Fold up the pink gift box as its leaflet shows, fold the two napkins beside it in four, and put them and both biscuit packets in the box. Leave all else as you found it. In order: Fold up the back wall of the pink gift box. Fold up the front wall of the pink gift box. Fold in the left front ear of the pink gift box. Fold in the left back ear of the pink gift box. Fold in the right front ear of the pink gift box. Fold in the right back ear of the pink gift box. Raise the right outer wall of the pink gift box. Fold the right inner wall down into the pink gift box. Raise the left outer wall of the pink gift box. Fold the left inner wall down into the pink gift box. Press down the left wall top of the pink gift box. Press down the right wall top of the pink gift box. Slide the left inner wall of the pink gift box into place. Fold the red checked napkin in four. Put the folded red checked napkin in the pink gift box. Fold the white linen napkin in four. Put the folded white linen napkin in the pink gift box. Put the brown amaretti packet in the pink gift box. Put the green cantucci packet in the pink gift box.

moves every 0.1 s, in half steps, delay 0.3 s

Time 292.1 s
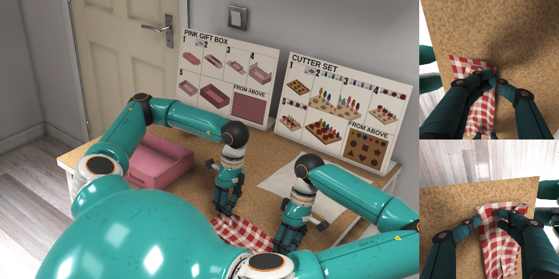C532 R551717468485598484434478428028t500477645i512522647m488522647e604662417 L513712502494600493568509573000t500508646i512498647m488500646e453659545

R500514500
R500510500t500497502
Rt500496503
R498508498t500495503
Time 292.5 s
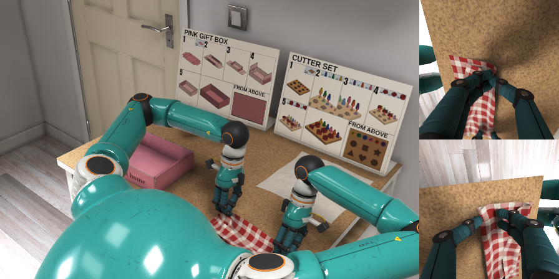C532 R551718468486598485434479428025t500480644i512522647m488522647e604663417 L513712502494600493568509573000t500508646i512498647m488500646e453659545

R498508498t500494503
R498508498t500493503
R500506498t500493503
Rt500492503
R500508500
Rt500492503
Rt500491502
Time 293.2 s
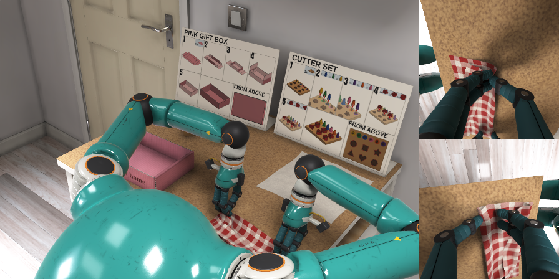C532 R551717468486598485434479428025t500480645i512522647m488522647e604662417 L513712502494600493568509573000t500508646i512498647m488500646e453659545

Rt500503501i500494500m500494500
R500508498t500505500
R497508496i500494499m500494499
R495506495t500505500i500494500m500494500
Rt500505500i500494500m500494500
R495506495t500506500i500495500m500495500
R495504495t500506500i500494500m500494500
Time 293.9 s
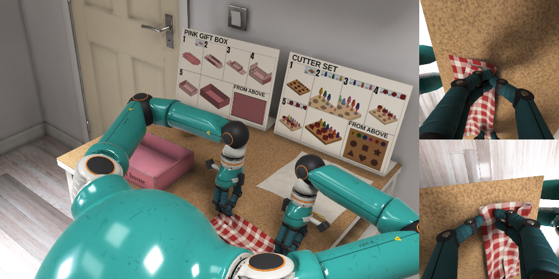C532 R551717468486598485434479428018t500482646i512517647m488517647e604662417 L514712502494600493568509573000t500508646i512498647m488500646e453659545

R495506493t500506500i500494500m500494500
Rt500506500i500494500m500494500
R497504495t500506500i500494500m500494500
R497506495t500507499i500494499m500494499
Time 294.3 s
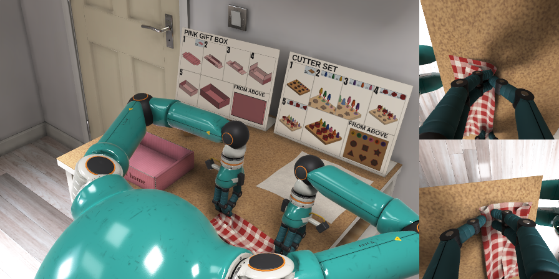C532 R551718468486598485434479428007t500487646i512510647m488511647e604663417 L513712502494600493568509573000t500508646i512498647m488500646e453659545

R497506496t500507499i500494499m500494499
Rt500506497i500495498m500495498
Rt500516492i500487494m500488494
Rt500525485i500479489m500480489
